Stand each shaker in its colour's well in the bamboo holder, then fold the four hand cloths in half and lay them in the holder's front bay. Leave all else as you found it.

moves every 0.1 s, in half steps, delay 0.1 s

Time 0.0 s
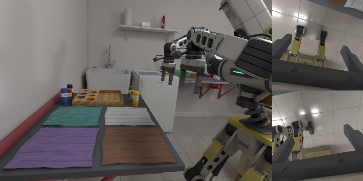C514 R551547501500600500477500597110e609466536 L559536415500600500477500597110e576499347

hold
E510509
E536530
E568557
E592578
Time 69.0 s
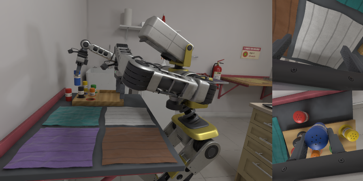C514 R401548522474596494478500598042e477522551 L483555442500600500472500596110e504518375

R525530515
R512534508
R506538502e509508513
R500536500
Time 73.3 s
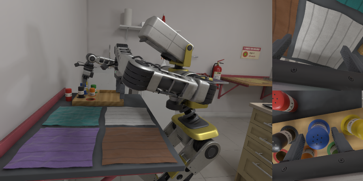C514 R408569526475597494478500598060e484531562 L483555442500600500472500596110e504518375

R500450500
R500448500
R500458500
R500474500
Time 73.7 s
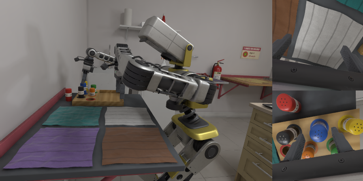C514 R408559526475597494478500598060e483528561 L483555442500600500472500596110e504518375

R500488500
hold
R500500500
hold
R497500495
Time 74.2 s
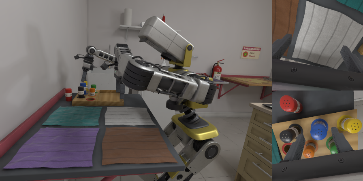C514 R408557526475597494478500598060e483527560 L483555442500600500472500596110e504518375

R491500489
R481498478
R470498466e475486466
R459496455
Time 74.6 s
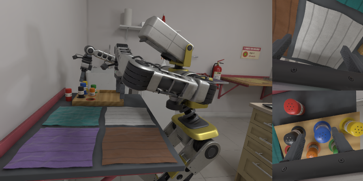C514 R405557522475597494478500598060e481527558 L483555442500600500472500596110e504518375

R452494444
R452500444
R454506449
R462514460
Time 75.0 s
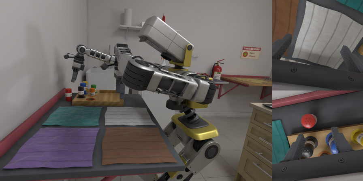C514 R395556511475597494478500598060e473524545 L483555442500600500472500596110e504518375

R470524468
R480536482
R488544490
R493546496
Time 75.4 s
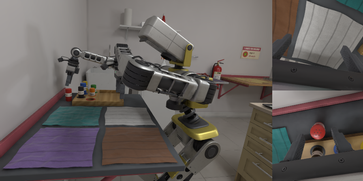C514 R390562505475597494478500598060e469525535 L483555442500600500472500596110e504518375

R497548497
R500546500
R501540502
R499532502
